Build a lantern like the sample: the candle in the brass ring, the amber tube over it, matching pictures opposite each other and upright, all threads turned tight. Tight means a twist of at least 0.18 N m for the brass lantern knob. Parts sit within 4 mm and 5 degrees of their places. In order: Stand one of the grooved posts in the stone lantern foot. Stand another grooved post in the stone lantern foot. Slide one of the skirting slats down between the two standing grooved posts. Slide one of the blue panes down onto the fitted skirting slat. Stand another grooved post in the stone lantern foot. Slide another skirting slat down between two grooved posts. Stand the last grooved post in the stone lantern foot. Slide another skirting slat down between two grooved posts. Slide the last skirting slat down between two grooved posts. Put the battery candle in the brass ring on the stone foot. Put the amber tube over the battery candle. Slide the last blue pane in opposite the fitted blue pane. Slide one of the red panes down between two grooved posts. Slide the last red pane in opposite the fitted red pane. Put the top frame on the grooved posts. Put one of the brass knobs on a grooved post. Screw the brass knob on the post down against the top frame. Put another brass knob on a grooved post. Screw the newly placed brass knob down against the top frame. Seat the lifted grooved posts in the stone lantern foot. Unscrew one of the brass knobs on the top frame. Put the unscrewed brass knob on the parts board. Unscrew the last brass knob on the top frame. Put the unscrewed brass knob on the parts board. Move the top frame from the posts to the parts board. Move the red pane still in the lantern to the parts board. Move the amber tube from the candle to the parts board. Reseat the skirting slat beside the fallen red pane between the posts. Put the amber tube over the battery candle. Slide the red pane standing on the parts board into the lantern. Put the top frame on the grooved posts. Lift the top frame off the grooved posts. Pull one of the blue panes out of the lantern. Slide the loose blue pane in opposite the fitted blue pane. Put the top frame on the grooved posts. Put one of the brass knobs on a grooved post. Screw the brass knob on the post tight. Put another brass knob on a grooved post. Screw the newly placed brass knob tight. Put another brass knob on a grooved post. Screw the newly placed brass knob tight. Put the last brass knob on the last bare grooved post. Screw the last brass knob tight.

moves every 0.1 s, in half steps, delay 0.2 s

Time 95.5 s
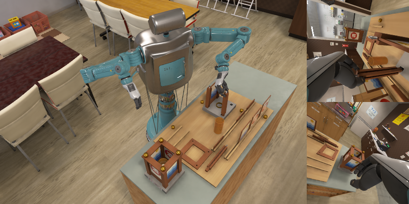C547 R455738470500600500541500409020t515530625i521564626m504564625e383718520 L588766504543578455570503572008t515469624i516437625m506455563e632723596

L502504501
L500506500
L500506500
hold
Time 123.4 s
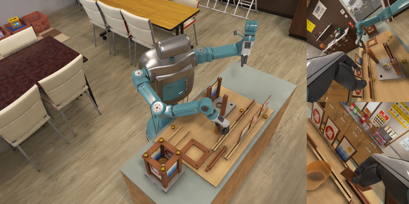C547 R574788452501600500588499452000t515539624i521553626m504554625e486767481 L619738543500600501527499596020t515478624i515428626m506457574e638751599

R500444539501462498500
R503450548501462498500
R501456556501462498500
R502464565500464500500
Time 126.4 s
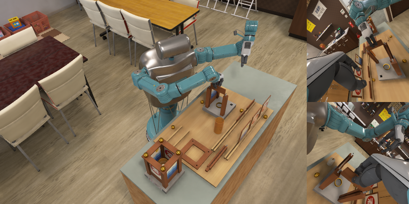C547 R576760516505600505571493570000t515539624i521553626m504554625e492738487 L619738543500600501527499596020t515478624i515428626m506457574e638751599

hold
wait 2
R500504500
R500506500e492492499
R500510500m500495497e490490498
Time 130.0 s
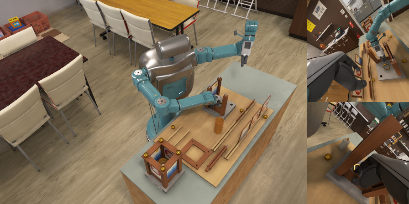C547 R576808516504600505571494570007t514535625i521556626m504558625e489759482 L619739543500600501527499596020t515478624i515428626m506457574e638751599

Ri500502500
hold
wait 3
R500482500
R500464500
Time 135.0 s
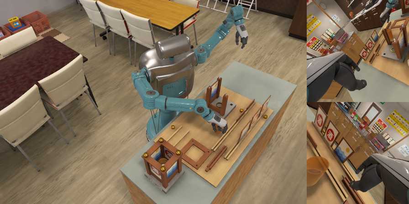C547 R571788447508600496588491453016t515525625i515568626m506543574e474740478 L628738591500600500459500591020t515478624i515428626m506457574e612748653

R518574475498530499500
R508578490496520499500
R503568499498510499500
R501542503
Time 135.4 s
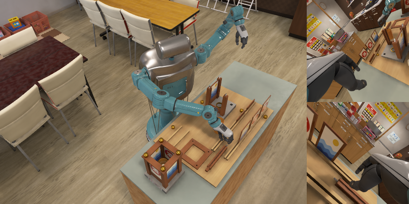C547 R577800438507600493574491433016t515525625i515569626m506543574e487745482 L628738591500600500459500591020t515478624i515428626m506457574e612748653

hold
hold
hold
hold
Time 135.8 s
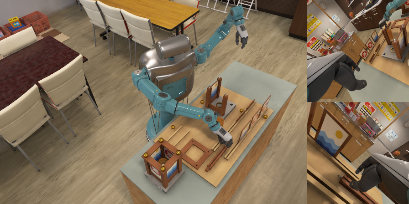C547 R578807439507600493572490431016t515525625i515569626m506543574e489750482 L628738591500600500459500591020t515478624i515428626m506457574e612748653

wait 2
R500510500
R500522500
R500528500e504508501
R500528500
R502526501499500497500
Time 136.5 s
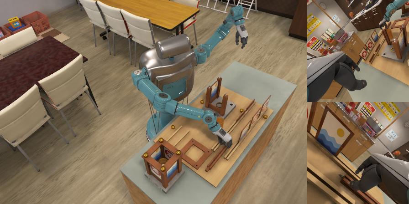C547 R578810439507600493572490431016t515525625i515569626m506543574e489751482 L628738591500600500459500591020t515478624i515428626m506457574e612748653

R500528500
R500526500
R500524500
R500516500
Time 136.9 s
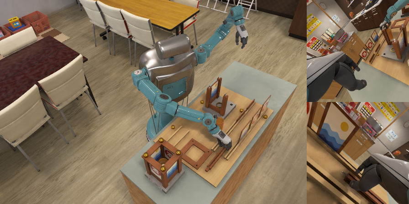C547 R578816439508599492572489431016t515525625i515569626m506543574e489753482 L628738591500600500459500591020t515478624i515428626m506457574e612748653

hold
R500500500
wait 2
Rt500506500i500494500
hold
Ri500494500
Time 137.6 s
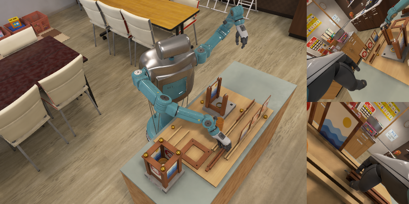C547 R578818439508599492572489431016t515525625i515569626m506543574e490755482 L628738591500600500459500591020t515478624i515428626m506457574e612748653

Rt500502499i500497499
Rt501507498i501491498m500500498
Rt501513496i502487496m500500497
Rt501515495i502486495m500500497
Rt501516495i502485495m500500497
Rm500500497
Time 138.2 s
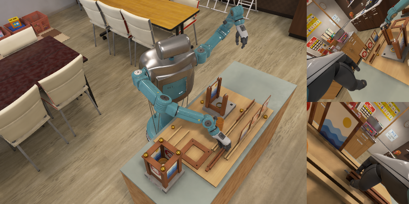C547 R578818439508599492572489431010t515529624i515563626m506543573e490755482 L628738591500600500459500591020t515478624i515428626m506457574e612748653

Rt501515496m500500497
Rm500500497
R499482497499500502500
R496448494497500503500m500500497
R491422490494502504500
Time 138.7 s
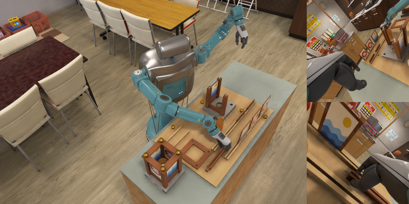C547 R578818439508599492572489431009t515530624i515563625m507544568e490755482 L628738591500600500459500591020t515478624i515428626m506457574e612748653

R485412488493500506500m500500497e488446502
R481414482495500507500e490448505
R474416473495500507500
R471418469493500506500m500501498
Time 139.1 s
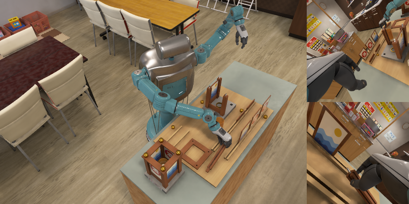C547 R576804437505599489572489431009t515530624i515563625m507544565e488747482 L628738591500600500459500591020t515478624i515428626m506457574e612748653

R471418469493500506500
R476420478496500505500
R486422486
R496442494
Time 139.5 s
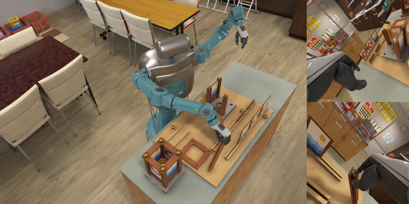C547 R570787430500599485572489432009t515530624i515563625m507545563e485739483 L628738591500600500459500591020t515478624i515428626m506457574e612748653

R500472500
hold
hold
hold
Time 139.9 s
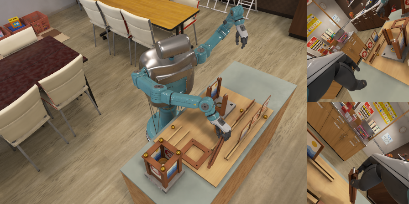C547 R568775429499599484573489432010t515530624i515563625m507545562e485735484 L628738591500600500459500591020t515478624i515428626m506457574e612748653

hold
hold
hold
R522494521506500496500t502522493i504480493
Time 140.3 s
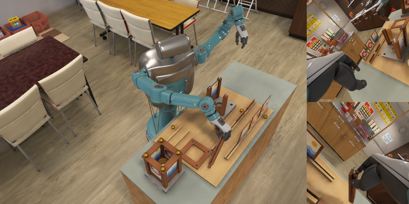C547 R568775429499599484573489432010t515530624i515563625m507545562e485735484 L628738591500600500459500591020t515478624i515428626m506457574e612748653

R544486545513500490500t502524492i504478492e526492517
R558482566516500487500i504477491e528496517
R561480574517500485500e527508513
R560482577519500484500t503523492e523512511
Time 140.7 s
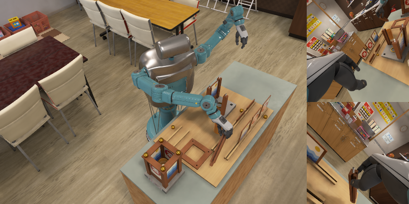C547 R573774433503599488572490432009t515530624i517563625m507545562e488734486 L628738590500600500459500591020t515478624i515428626m506457574e612748653

R557482580519500484500
R551482582519500484500
R548480585520500482500
R545484588520500482500
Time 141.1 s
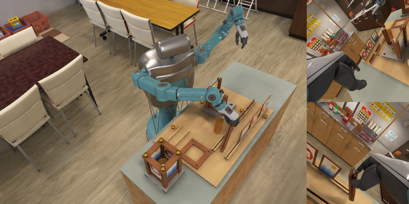C547 R586770450514599502571491430009t515531624i517563625m507545562e493736488 L628738591500600500459500591020t515478624i515428626m506457574e613748653

R541486591519500484500
R536486594519500484500
R529486595521500485500e499490504
R523486595522498483500e496488500
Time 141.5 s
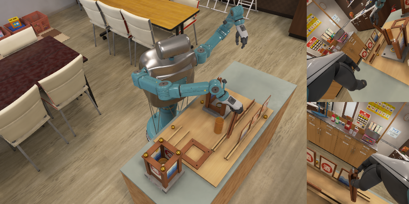C547 R596766470526595515570492429009t515531624i517563625m507545562e495735490 L628738591500600500459500591020t515478624i515428626m506457574e613748653

R520488596520498482500
R518490597519500484500
R517490599519500484500t504523492
R516490601519500484500
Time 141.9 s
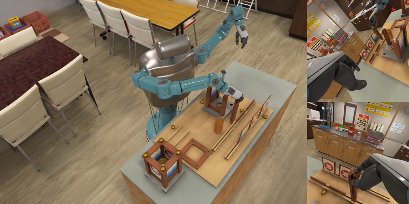C547 R602763491537588529569494428009t515531624i517563625m507545562e494733490 L628738591500600500459500591020t515478624i515428626m506457574e613748653

R515490598519500484500e508492512
R513500587518500488500e513496511
R513512572514500491500e513504510
R508530544509498493500e508514501
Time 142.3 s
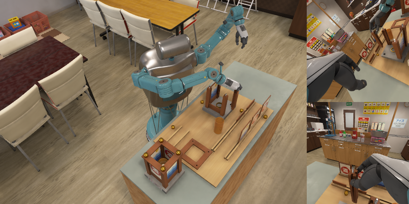C547 R606760512547578541569496427009t515531624i517563625m507545562e496731492 L628738590500600500459500591020t515478624i515428626m506457574e613748653

R505536521504498495500
R501526509503500499500
hold
Rt504523492
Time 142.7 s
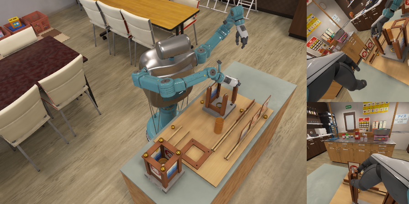C547 R608765523551572546569497428009t515530624i517563625m507545562e498733493 L628738591500600500459500591020t515478624i515428626m506457574e613748653

hold
hold
hold
hold
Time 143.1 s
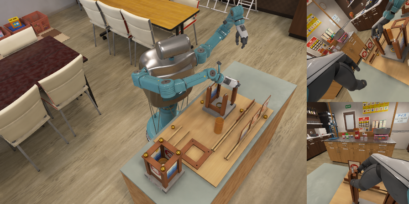C547 R608766524551572547569498427009t516530624i517563625m507545562e498734493 L628738591500600500459500591020t515478624i515428626m506457574e613748653

R493502497
R487504495
R491506494
R497506497
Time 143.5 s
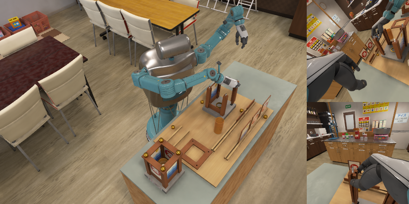C547 R608766524551572546569498427009t516530624i517563625m507545562e498734492 L628738591500600500459500591020t515478624i515428626m506457574e613748653

R500504500
hold
hold
hold
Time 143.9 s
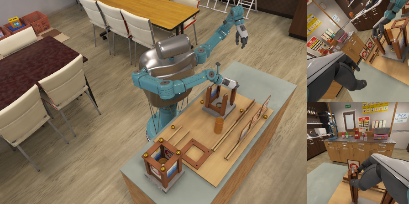C547 R606768523551572547569498427009t516530624i517563625m507545562e497735491 L628738591500600500459500591020t515478624i515428626m506457574e613748653

Rt504523491
hold
hold
R504496501497504501500
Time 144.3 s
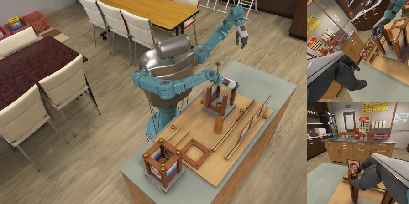C547 R606768523551572547569498427009t516531624i517563625m507545562e497735491 L628738591500600500459500591020t515478624i515428626m506457574e613748653

R507494505496506505500
R507496505
R504502501
hold
